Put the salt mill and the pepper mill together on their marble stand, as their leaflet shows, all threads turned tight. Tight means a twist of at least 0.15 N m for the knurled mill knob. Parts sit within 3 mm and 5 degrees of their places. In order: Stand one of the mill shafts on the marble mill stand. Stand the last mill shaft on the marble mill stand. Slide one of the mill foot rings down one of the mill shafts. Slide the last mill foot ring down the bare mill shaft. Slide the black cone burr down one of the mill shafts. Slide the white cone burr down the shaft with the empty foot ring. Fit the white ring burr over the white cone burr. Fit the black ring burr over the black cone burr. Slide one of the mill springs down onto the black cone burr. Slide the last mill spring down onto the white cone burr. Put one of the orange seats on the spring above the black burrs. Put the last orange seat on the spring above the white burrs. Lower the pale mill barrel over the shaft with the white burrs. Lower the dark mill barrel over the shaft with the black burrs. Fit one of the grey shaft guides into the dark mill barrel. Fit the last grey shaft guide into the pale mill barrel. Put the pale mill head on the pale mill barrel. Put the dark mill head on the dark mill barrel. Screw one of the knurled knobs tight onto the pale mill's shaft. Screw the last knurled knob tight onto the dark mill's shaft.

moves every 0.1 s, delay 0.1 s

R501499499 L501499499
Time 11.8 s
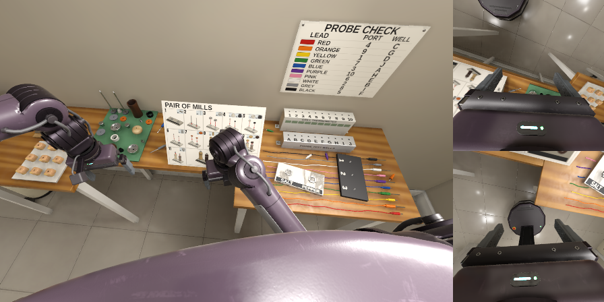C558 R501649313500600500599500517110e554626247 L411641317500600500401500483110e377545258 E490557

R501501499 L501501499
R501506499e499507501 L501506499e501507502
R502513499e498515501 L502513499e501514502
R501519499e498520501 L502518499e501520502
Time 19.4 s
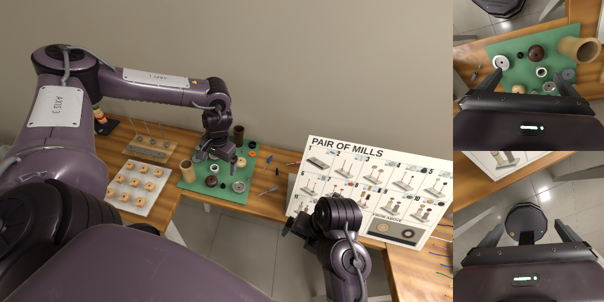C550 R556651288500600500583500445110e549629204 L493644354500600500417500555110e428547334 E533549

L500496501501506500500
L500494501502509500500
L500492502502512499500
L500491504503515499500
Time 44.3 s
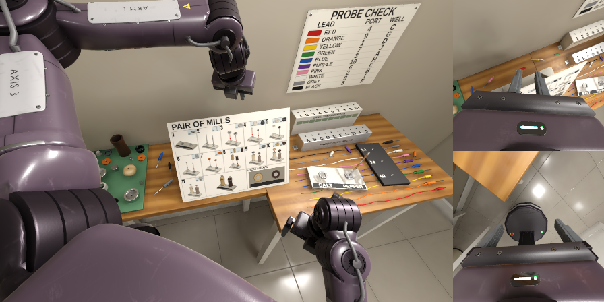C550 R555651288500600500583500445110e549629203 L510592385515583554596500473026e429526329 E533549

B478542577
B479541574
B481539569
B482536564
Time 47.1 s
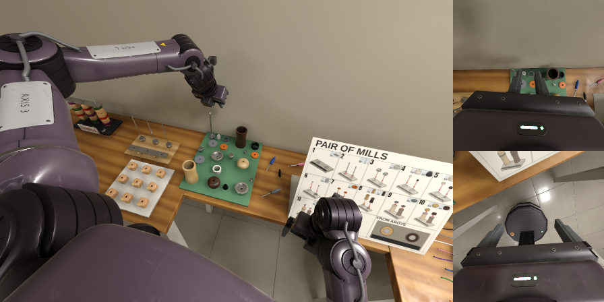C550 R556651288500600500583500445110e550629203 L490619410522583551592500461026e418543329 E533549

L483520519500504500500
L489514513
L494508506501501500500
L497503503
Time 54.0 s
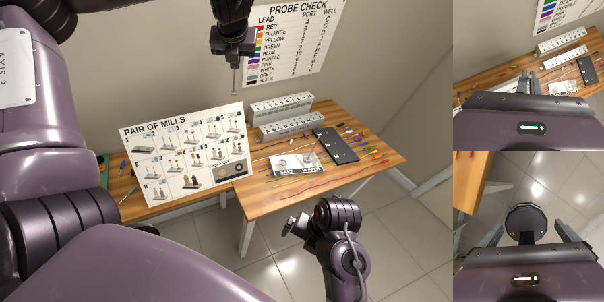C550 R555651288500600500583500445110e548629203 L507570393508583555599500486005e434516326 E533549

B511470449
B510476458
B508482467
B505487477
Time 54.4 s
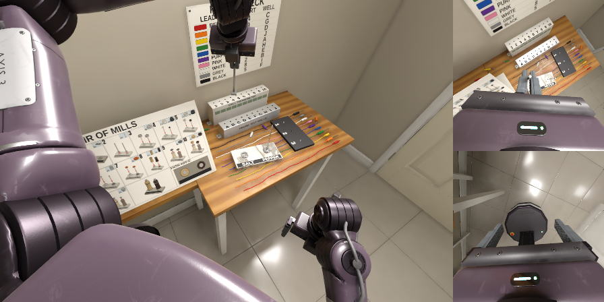C550 R555651288500600500583500445110e548629204 L507570393508583555599500486005e433516326 E533549

B502493488
hold
hold
hold
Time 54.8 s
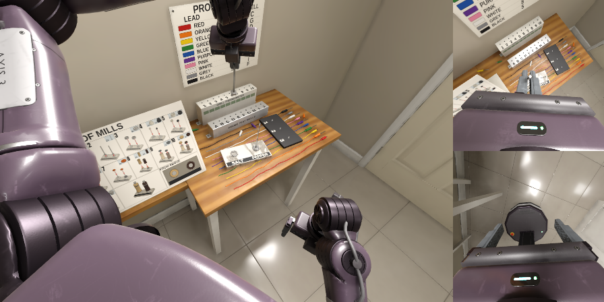C550 R555651288500600500583500445110e549629204 L507570393508583555599500486005e434516326 E533549

hold
hold
hold
hold
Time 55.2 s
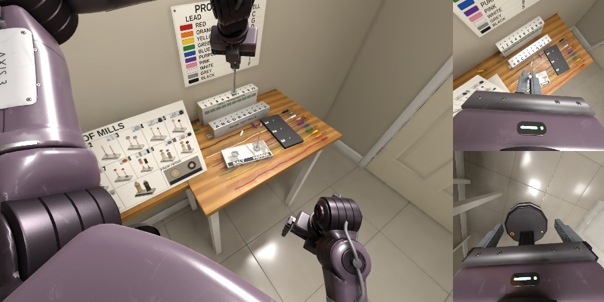C550 R556651288500600500583500445110e549629204 L507570393508583555599500486005e435516326 E533549

hold
hold
hold
L503505500500499500500
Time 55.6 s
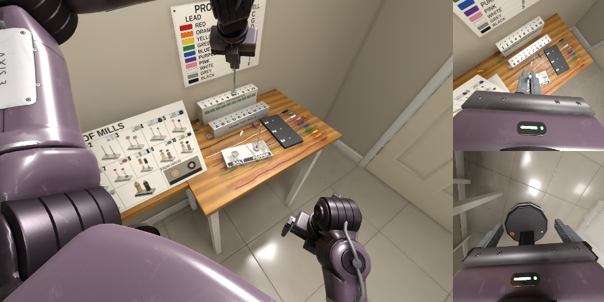C550 R556651288500600500583500445110e550629204 L507570393508583555599500486005e435516326 E533549

L505514503500498500500
L507526507500497500500
L509536509501495500500
L510543509501494500500
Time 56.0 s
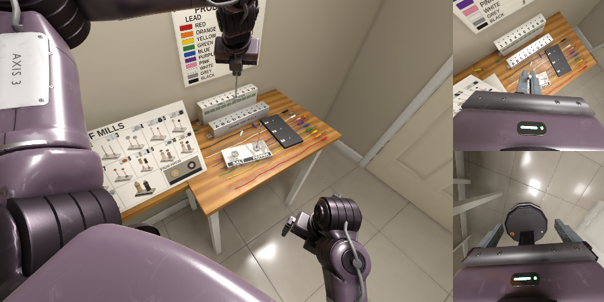C550 R556651288500600500583500445110e549629204 L510582397505583555600500491005e440519329 E533549

L510547506500494500500
L508549501500494500500e520515510
L505549495501494500500e518515509
L502548489501494500500e515518509
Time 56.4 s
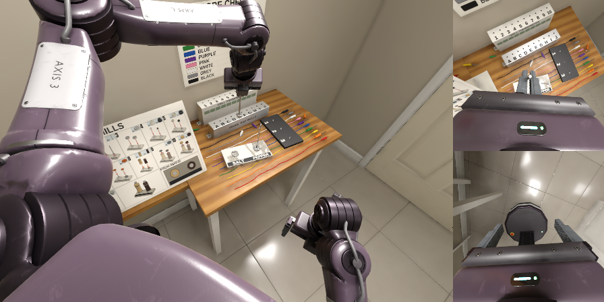C550 R556651288500600500583500445110e549629203 L513604398500583556600500500005e447526334 E533549

L499548484500493500500e514519508
L498547479500494500500e512519507
L496545476500494500500e511518506
L495539476500495500500
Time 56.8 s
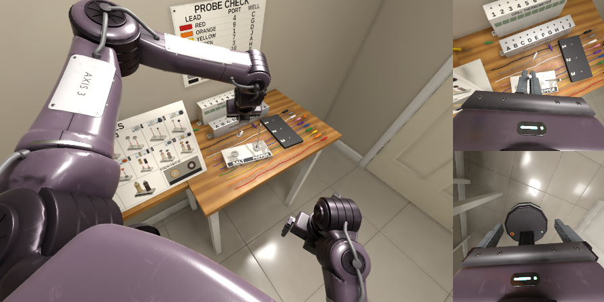C550 R556651288500600500583500445110e549629203 L512625390494583556599500510005e452534337 E533549

L495532477500496500500
L496523482500497500500
L497516487500498500500
L498509492
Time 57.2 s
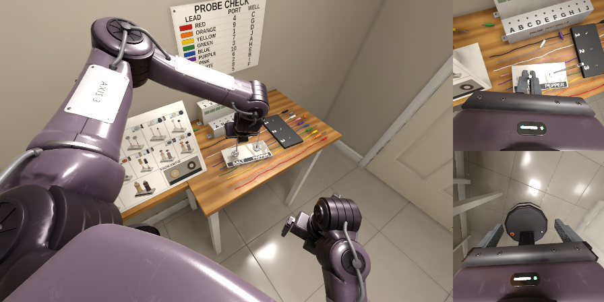C550 R556651288500600500583500445110e549629204 L511637383491583555599500515005e454539338 E533549

L499505495
Le500506501
hold
hold
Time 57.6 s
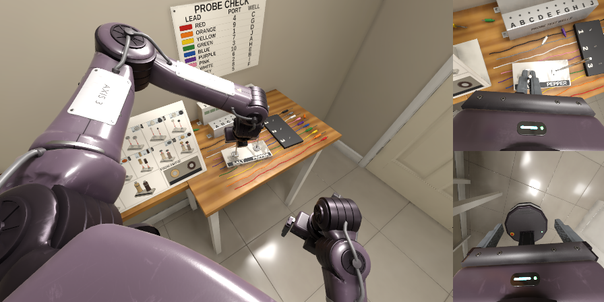C550 R556651288500600500583500445110e549629204 L510638382491583555599500515005e454541338 E533549

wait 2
L500499500
L500500502
L499500503
L499500503
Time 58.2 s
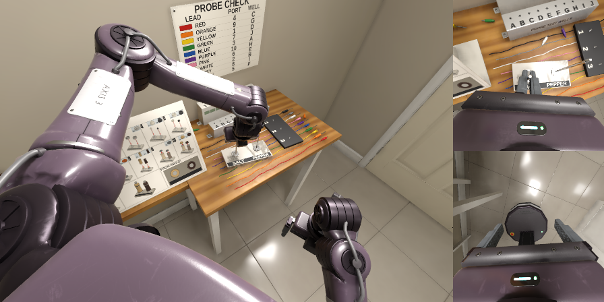C550 R556651288500600500583500445110e549629204 L510639383491583555599500515005e454541338 E533549

L499500503
L500501503
L500501503
L500500504
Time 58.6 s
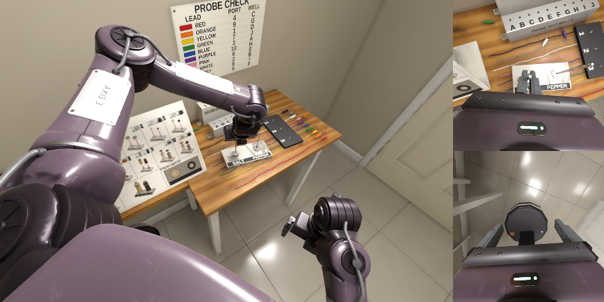C550 R556651288500600500583500445110e549629204 L510640385491583555599500515005e454542339 E533549

L499500504e499507501
L499501503e497509501
L499502502e499508501
L500502502
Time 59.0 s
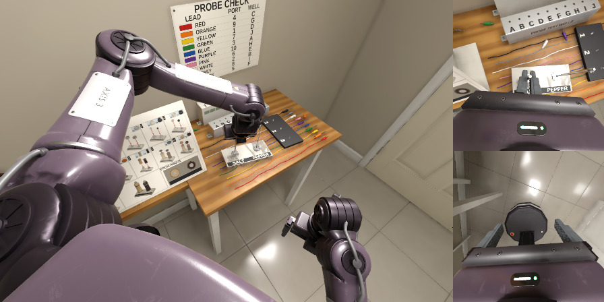C550 R556651288500600500583500445110e549629204 L510640387491583555599500515005e453544339 E533549

L500503500
L500503499
L500504499
L500503499
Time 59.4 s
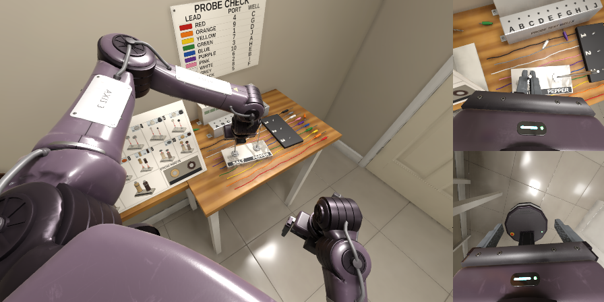C550 R556651288500600500583500445110e549629204 L509642388491583555599500515005e453545339 E533549

L500502499500499500500
hold
hold
L500500498500500500522
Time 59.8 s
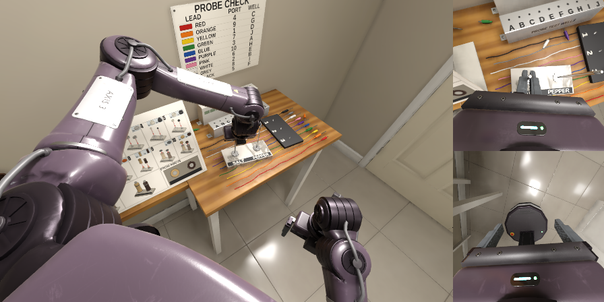C550 R556651288500600500583500445110e549629204 L509643388491583555599500516005e453546339 E533549

hold
hold
hold
hold
hold
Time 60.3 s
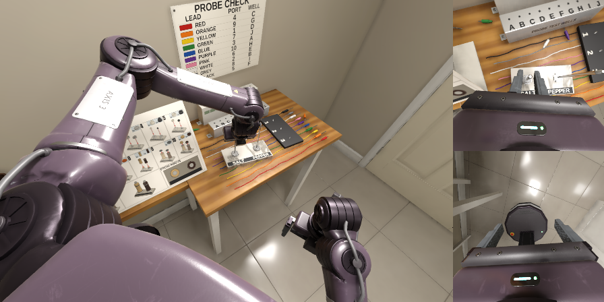C550 R556651288500600500583500445110e549629204 L509643388491583555599500516027e453546339 E533549

hold
hold
L501493495
L502487490501500500536
L504480482500501500500
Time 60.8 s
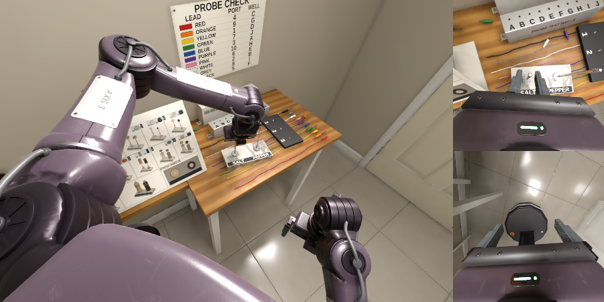C550 R556651288500600500583500445110e549629204 L510641386491583555599500516027e453545339 E533549

L507476475
L512482474499502500500
L518491473499504500500
L522497467498506500500
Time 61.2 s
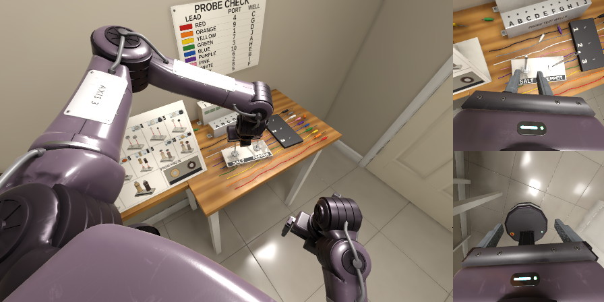C550 R556651288500600500583500445110e549629204 L515633376494584555599500512049e454541339 E533549

L523500460498508500500
L518501453498508500500e520491498
L512501449498507500500e522485496
L507500448498507500500e521485495
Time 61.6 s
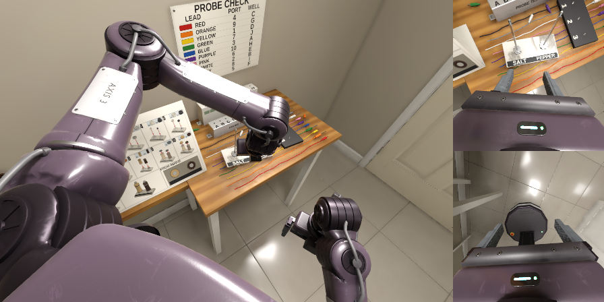C550 R556651288500600500583500445110e549629204 L523634356500585552600500500063e462538337 E533549

L502501448498506501500e524484493
L499500448498505500500e527480490
L496500449498505500500e527479488
L495500453498504501500e528483487
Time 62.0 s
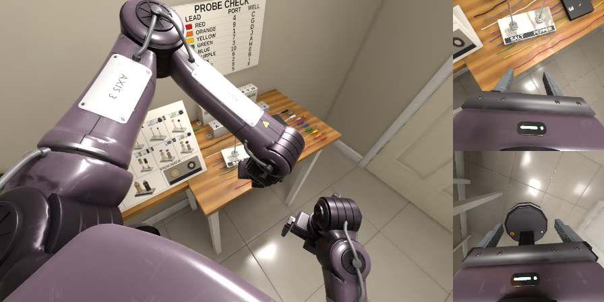C550 R556651288500600500583500445110e549629204 L522634334505587550600500491063e473530333 E533549

L495501459498504501500e528485485
L496500469e523487486
L497500478499502500500e515493491
L498500486
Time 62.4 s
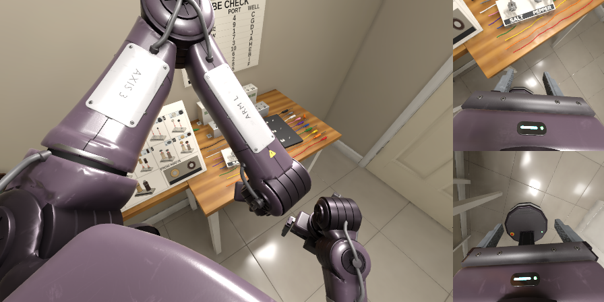C550 R556651289500600500583500445110e549629204 L521635320506587548599500487063e483524328 E533549

L498500492
hold
hold
hold
hold
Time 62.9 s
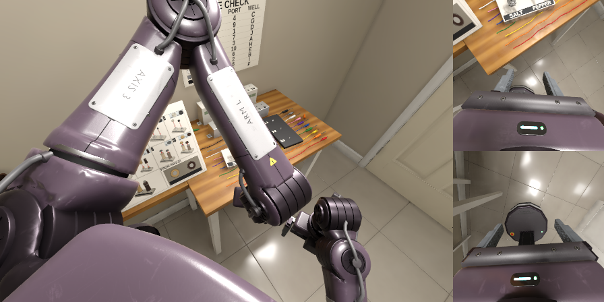C550 R556651288500600500583500445110e549629204 L520635318506588548599500487063e484524327 E533549

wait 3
B499501502
B498506510
B495512521
B492518532
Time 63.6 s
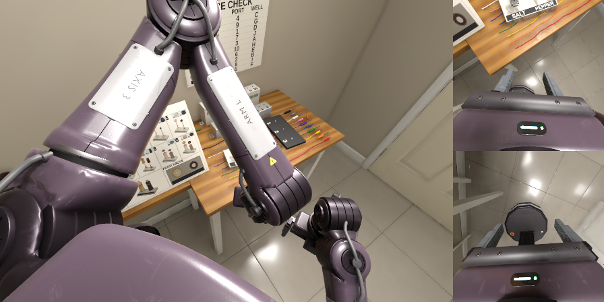C550 R555651289500600500583500445110e547629204 L520635318506588548599501487063e483524328 E533549

B489523541
B487529550
B484533558
B482536566
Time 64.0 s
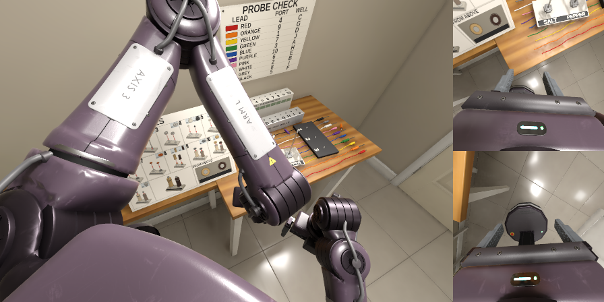C550 R555651288500600500583500445110e548629204 L520635318506588548599500487063e483524327 E533549

B481538571
B479541574
L499500499 B478542577
B478543578
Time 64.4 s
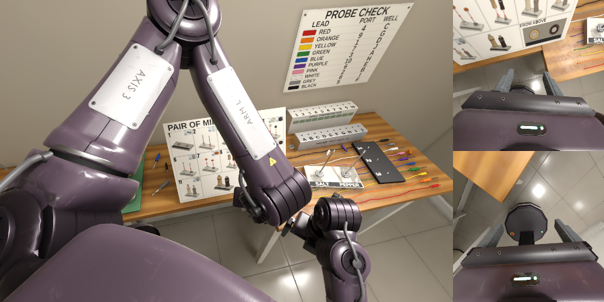C550 R555651288500600500583500445110e549629203 L520635318506588548599500487063e484524327 E533549

B479542577
B480541574
B481538570
B482536565
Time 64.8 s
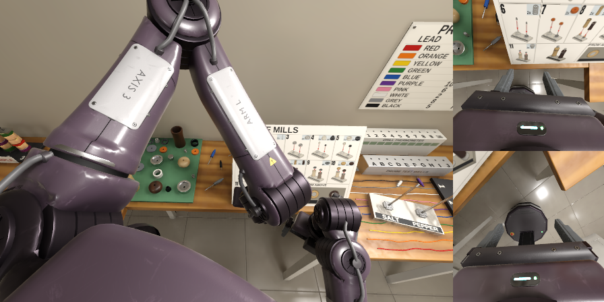C550 R556651288500600500583500445110e550629203 L520635318507588548599500487063e485524327 E533549

B484532559
B487528550
B490523541
B492517531
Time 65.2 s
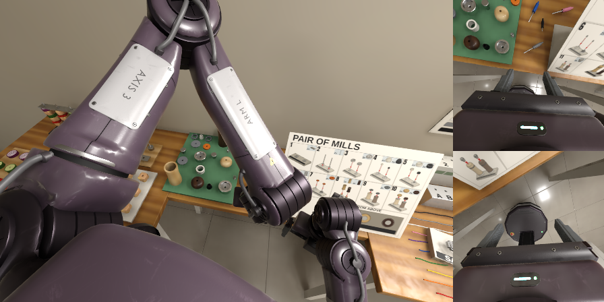C550 R556651288500600500583500445110e550629204 L521635318507588548599500487063e485524327 E533549

B495511520
B498505509
hold
hold
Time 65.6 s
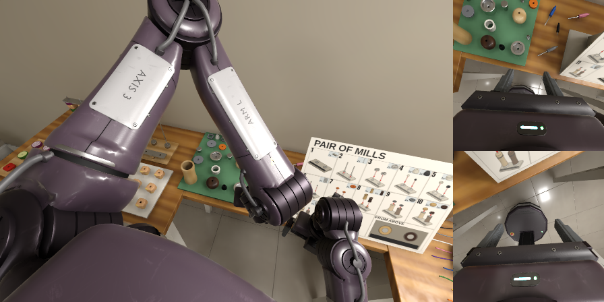C550 R556651288500600500583500445110e550629204 L521635318507588548599500486063e485524327 E533549

hold
hold
L497503504
L496507510500501500500
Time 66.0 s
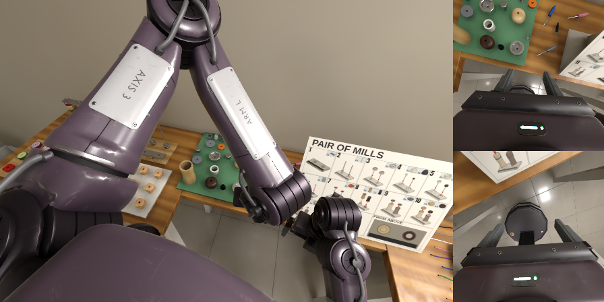C550 R556651289500600500583500445110e549629204 L520636319506588548599500487063e484525328 E533549

L494513518499502500500
L493519525499503500500
L491523530499504500500e464524519
L490525533499504500500e452535522
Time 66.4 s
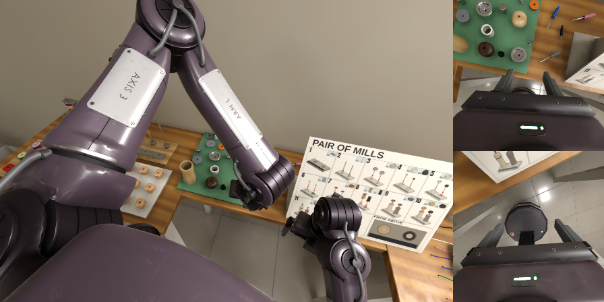C550 R555651289500600500583500445110e549629204 L517644330508588546598500482063e473531334 E533549

L489523531499503500500e452536517
L491519525499503500500e458531510
L494513518e468525505
L496508512500502500500e476519502
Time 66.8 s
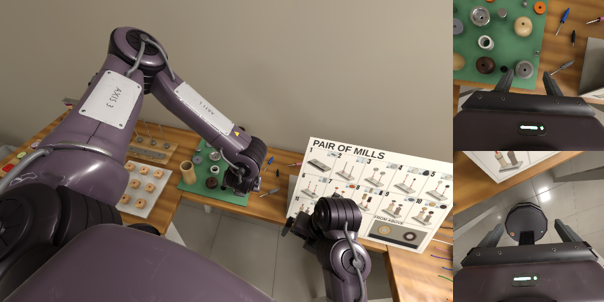C550 R556651288500600500583500445110e550629203 L514653341510589544598500478063e456545339 E533549

L499505506e486513501
L500503503e493508500
L500501501e497504500
Le499502500
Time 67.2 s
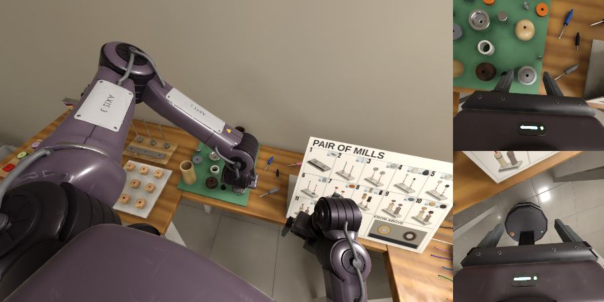C550 R556651288500600500583500445110e549629204 L513655344510589544597500477063e451549339 E533549

hold
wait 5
L501498498
hold
hold
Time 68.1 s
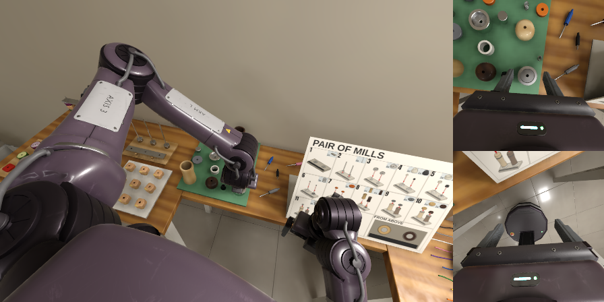C550 R556651288500600500583500445110e549629204 L513654344510589544597500477063e451549339 E533549

hold
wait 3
L499505499
L498511499e496513499
L498517499e494521500
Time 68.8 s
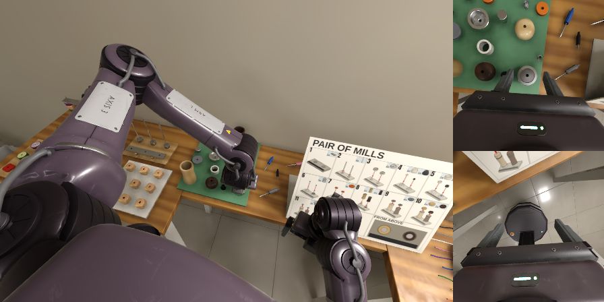C550 R556651288500600500583500445110e549629204 L513657344510589544597500477063e450551339 E533549

L499521499e500518500
L500519499
L500513499501500499480
L500508499
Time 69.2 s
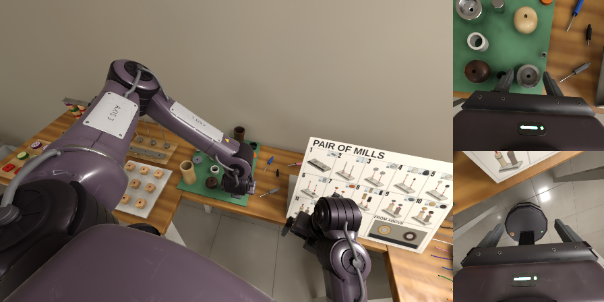C550 R556651288500600500583500445110e549629204 L513665344511589545597500477063e451557339 E533549

L500504499500500500500
L500502498
hold
hold
